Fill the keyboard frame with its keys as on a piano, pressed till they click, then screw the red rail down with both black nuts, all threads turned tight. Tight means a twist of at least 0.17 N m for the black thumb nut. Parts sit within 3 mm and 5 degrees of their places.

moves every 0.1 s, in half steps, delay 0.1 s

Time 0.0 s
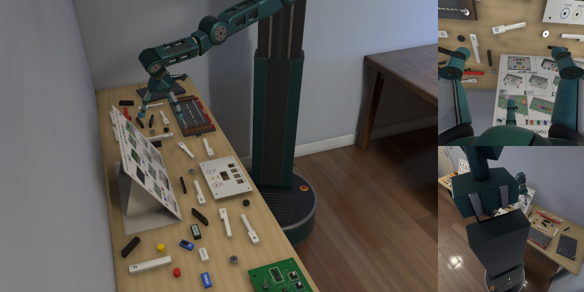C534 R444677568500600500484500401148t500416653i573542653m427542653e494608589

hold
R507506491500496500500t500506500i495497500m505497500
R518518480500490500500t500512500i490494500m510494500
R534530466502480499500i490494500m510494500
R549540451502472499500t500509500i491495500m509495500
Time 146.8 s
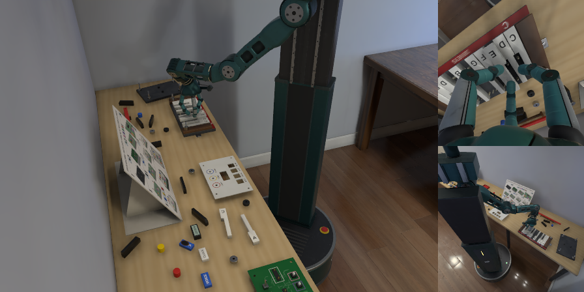C534 R465717632502600492433495426030t500476652i520512653m480511652e511649598

R498518508
R500524500
R501522498
R500518500
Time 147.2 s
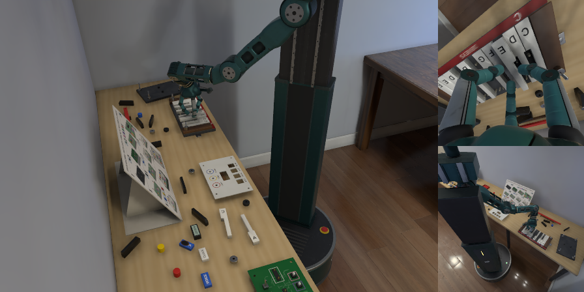C534 R464720635500600500433500426030t500476652i520512653m480511652e511649597

R500514500
R500508500
hold
Rm499501500
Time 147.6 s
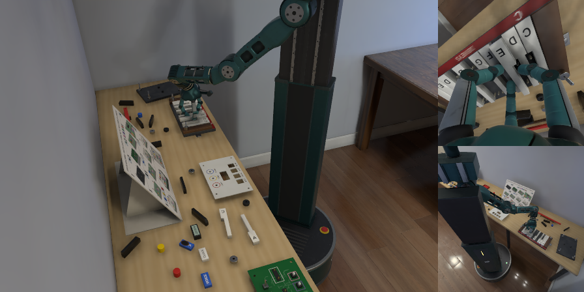C534 R464723635500600500433500426030t500476652i520512653m481511652e511648597

R501502498
hold
hold
hold
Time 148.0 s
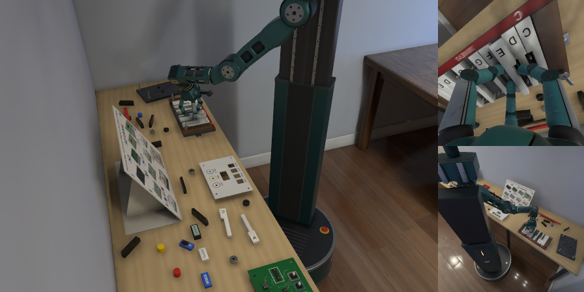C534 R464723635500600500433500426030t500476652i520512653m480512652e511648597

Rt500505500i495497500m503498500
hold
Rt500505500m504498500
Rt500498500i497498500m504498500
Rt500502499i497498498m501499499
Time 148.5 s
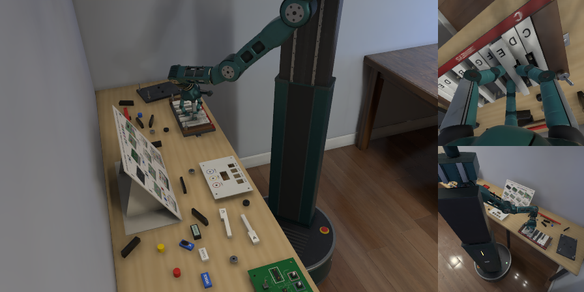C534 R464723635500600500433500426023t500480653i517510653m483510652e511648597

Rt500506498i492495496m506496497
Rt500511496i487493493m511494494
Rt500511495i486492492m512493493
hold
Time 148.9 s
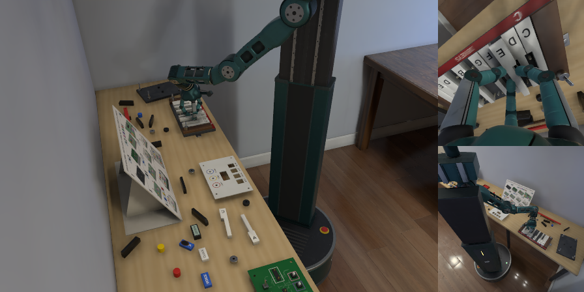C534 R464723635500600500433500426017t500483651i515509652m486508651e511648597

Rm509495495
R500500500498500499500
R503500503494500498500t500507497
R505500505488500497500
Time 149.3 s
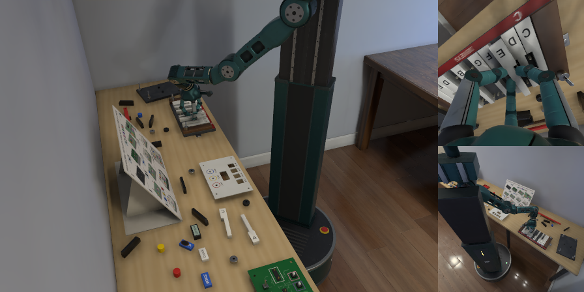C534 R464723635500600499433500426016t500484651i515509652m487508650e510648597

hold
R502498501497500497500
R501502498
R500504500
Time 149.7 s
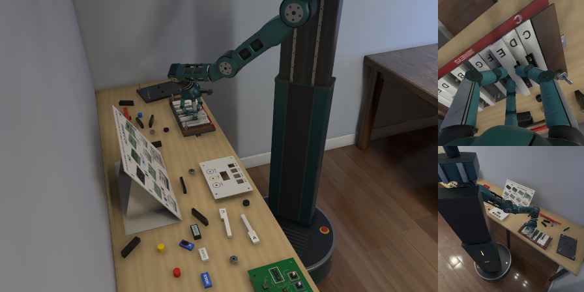C534 R464723636503600494433497426016t500484651i516509652m487507650e509645600

R500508500
R500510500
R501506498
R501502498498500501500
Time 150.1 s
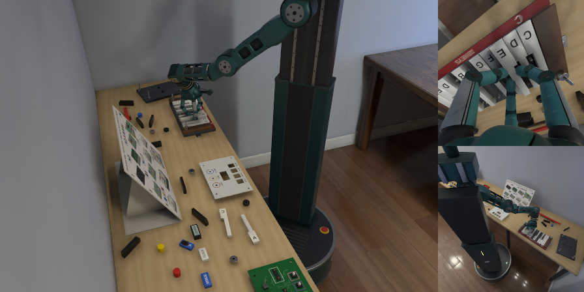C534 R465723636503600495433498426015t500486650i516509652m487507650e508644600

R501500498
hold
hold
Ri486492493
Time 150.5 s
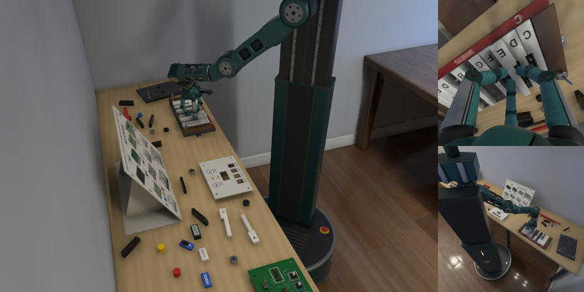C534 R465723636502600494433497426015t500485650i516509652m487507650e509645600

R500502500t500503499i490494495m504497498
Rt500496501i498499498m498501501
Rt500492502i504502500m493504503
R500498500t500491502i504503500m492505502
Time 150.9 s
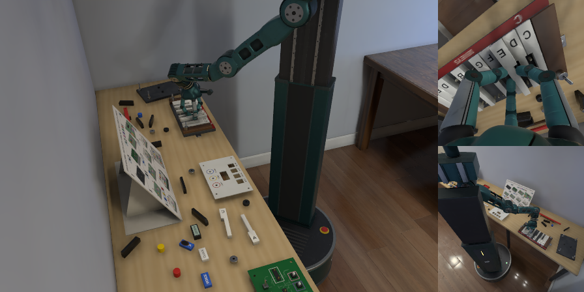C534 R465723636502600494433497426017t500484650i517510652m486508650e509645600

R499494502t500491502i504502500m492505502
Rt500493502m493504502
Rt500497501m498501501
R500498500t500501500
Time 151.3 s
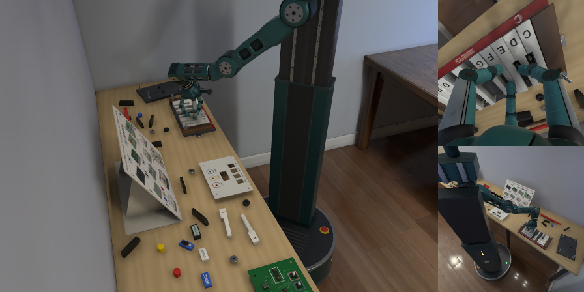C534 R464722636502600494433497426033t500474653i521512652m478513653e509645600

Ri499500500m502499500
Rt500505498i495497498m506497497
Rt500501500i499500500m501499500
R500494500
R501490498m498501501
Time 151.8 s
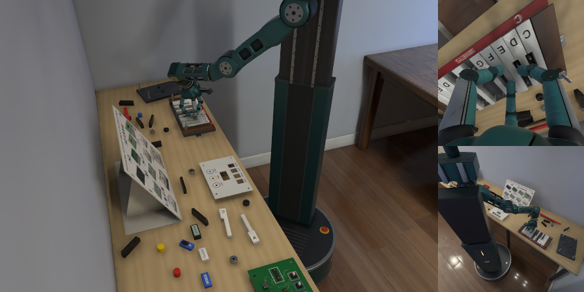C534 R464722636502600494433497426026t500478652i518511651m482511651e509645600

R501492488496500499500
R502496478494500498500
R503498476494500498500
R501500480494500498500
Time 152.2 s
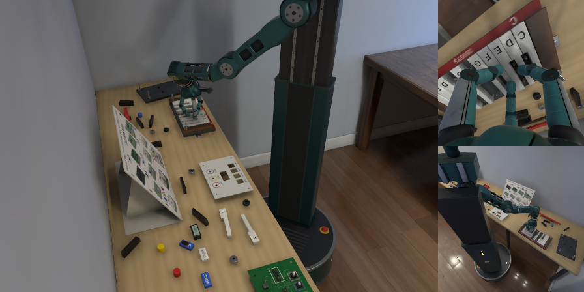C534 R465721634503600492433496426030t500476653i520511652m480512652e510647599

R501506488
R501510496
R500514500
R500514500
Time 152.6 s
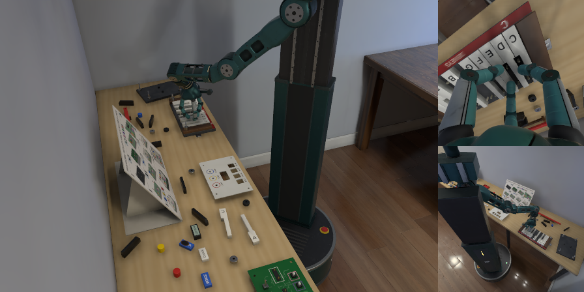C534 R465722631504599489433494426030t500476653i520511652m480512652e510647598

R500516500
R501520498
R501520498
R501520498m499501501
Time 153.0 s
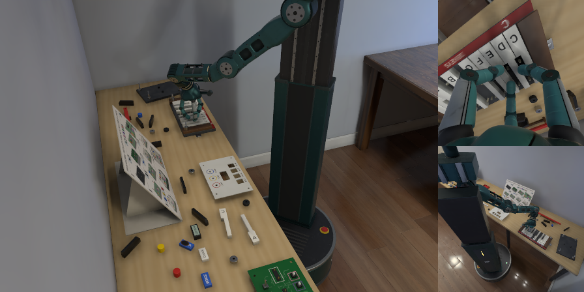C534 R465723631503599490432495426029t500477652i520511652m480511652e508645599

hold
hold
R499500498t500502499i495497498m504498499
R499482496496498499500t500505498i492495496m507496497
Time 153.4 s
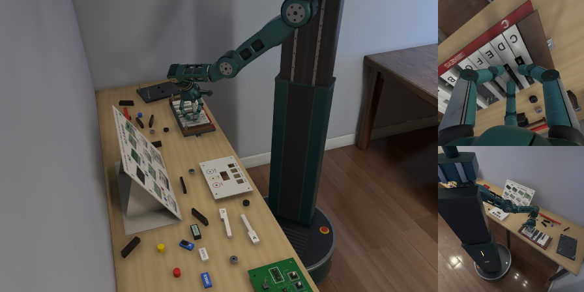C534 R465723631503599490432495426029t500477652i520511652m480511652e508645598

R497464487498496499500i492496497
R499452473500492500500t500498502i504502502m497502502
R499442437500484500500
R497438406501474502500t500496502
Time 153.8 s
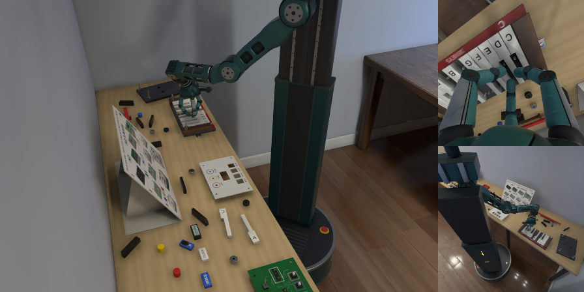C534 R464716628504599489435495424018t500481650i513508650m486508650e511650596

R496454381506462508500
R499478369508454515500
R505494362506452514500
R512498358505454512500
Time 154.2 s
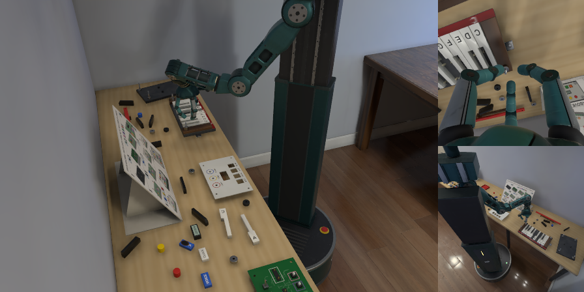C534 R463707605500600494456495410029t500477652i520511652m480511653e520659581

R516500357504456509500
R520502360502458509500
R524504361500460508500
R530506361500460506500
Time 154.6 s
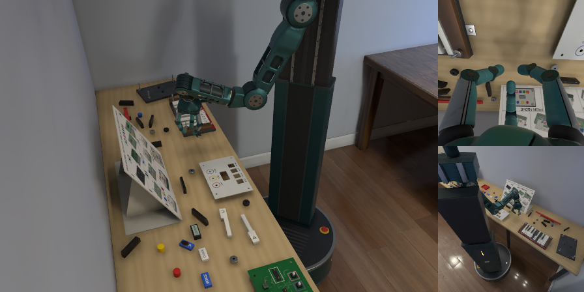C534 R467706575494600497488497401029t500477652i520511652m480511653e531665568

R536506363499462504500
R542506364497462503500
R545506367497464503500
R549510368498464501500
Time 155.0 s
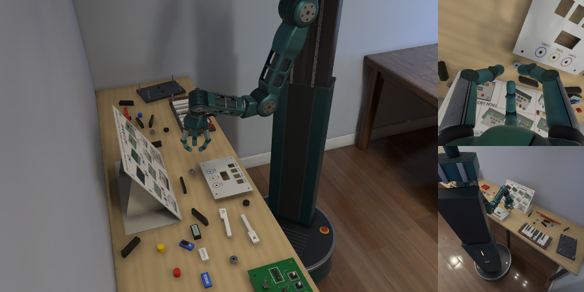C534 R474708546491599495517497401029t500477652i520511652m480511653e539667560

R554510370498466499500
R558510371499468498500
R562512374499468496500
R567512375502468494500
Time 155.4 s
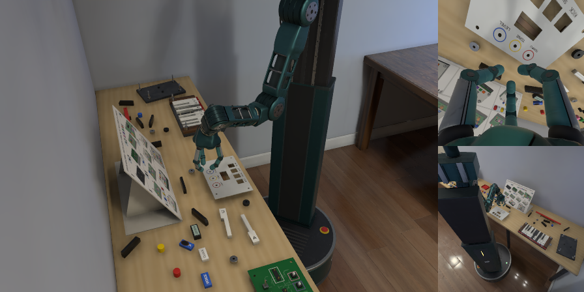C534 R485710518492599493541497409029t500477652i520511652m480511653e543667551

R571512378504472493500
R576514382507474491500
R581516385508474492500
R583518388510474494500
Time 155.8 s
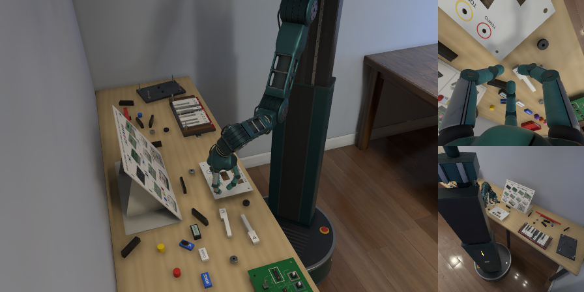C534 R501712492498600496559498419029t500477652i520511652m480511653e545662537

R576522405505474497500
R566528425501476498500
R546530453498482499500
R526528474498490499500
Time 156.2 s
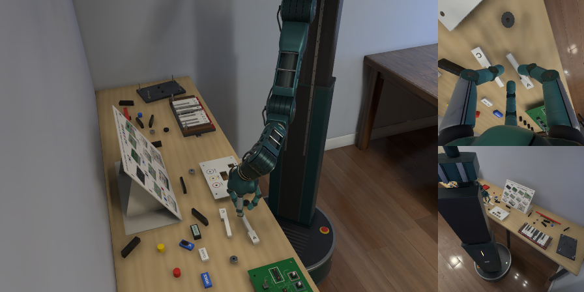C534 R517717472500600501573501432029t500477652i520511652m480511653e550654522

R509518490498496499500
R501508496
hold
hold
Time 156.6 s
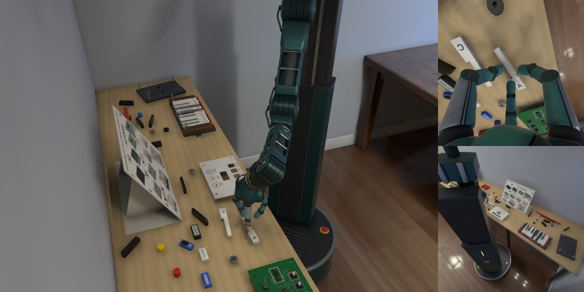C534 R521722468500600500576500435029t500477652i520511652m480511653e551652519

hold
R492510500
R486518498499502502500
R488526497
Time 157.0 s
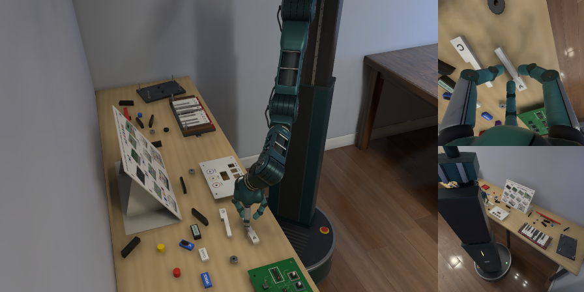C534 R519723468500600500576500435029t500477652i520511652m480511653e551651519

R492528498500502500500
R496526499
R498522499
R500512500
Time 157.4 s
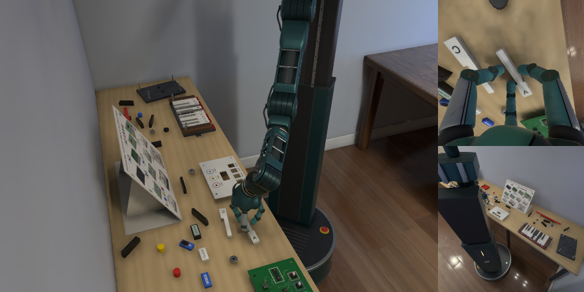C534 R518729468500600500575500434029t500477652i520511652m480511653e549648516

hold
hold
Rt500505500i496498500m505497500
hold
Rt500505500i496497500m505497500
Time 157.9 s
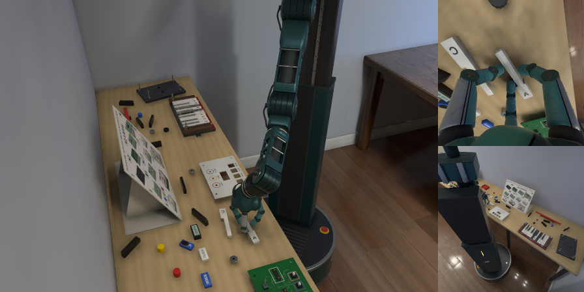C534 R518730468500600500575500434028t500478652i519511653m481511653e549647515

Rt500501500i499499500m502499499
Rt500504498i494497497m506497497
Rt500508496i489494494m511494494
Rt500510495i486492492m514492492
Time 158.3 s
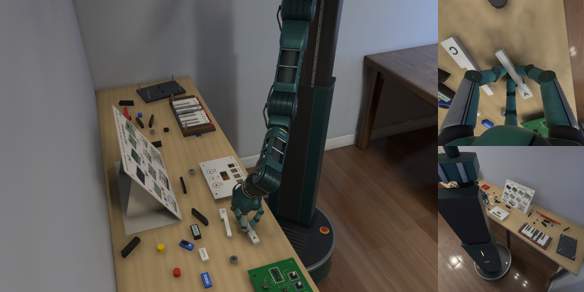C534 R518730468500600500575500434019t500482652i516509653m485509652e549647515

hold
Rm510494494
R500492500
R500482500
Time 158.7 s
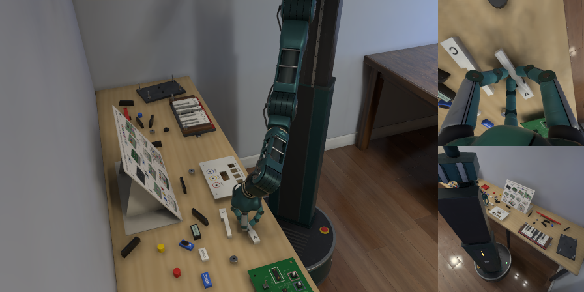C534 R518730468500600500575500434013t500486650i516509652m489506650e549647515

R500468500
R498456501500504500500
R491440510500524500500
R483432516498542499500
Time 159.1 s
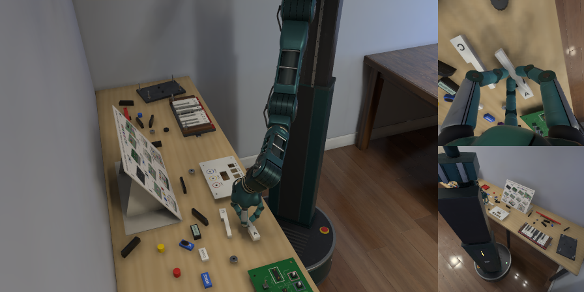C534 R518723468500600500575500433013t500486650i516509652m489506650e549650517

R479448517482536503500
R480472519468524510500
R479482530455530513500
R474478532445542510500
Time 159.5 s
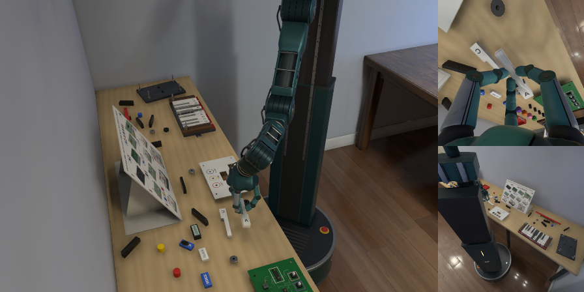C534 R514713471496599488557493418013t500486650i516509652m489506650e549656525

R472480534443554503500
R471482529447562498500
R472488526453566489500
R475492522459568483500
